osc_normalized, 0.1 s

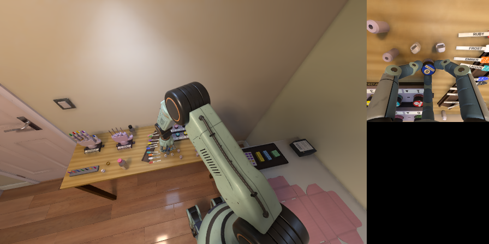R 468 168 717, 0 0 -100, 59 81 0, 26, tips 0 -21 147, 19 11 147, -18 10 148. Base. Camera 46 187 1506, 61 -19 -77, -30 -95 0

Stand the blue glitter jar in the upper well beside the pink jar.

[0.000, 0.000, 0.000, 0.000, 0.000, 0.000, 0.86, 0.000, 0.022, -0.009, -0.026, -0.016, -0.011, 0.027, -0.014, -0.011, 0.000, 0.000, 0.000]
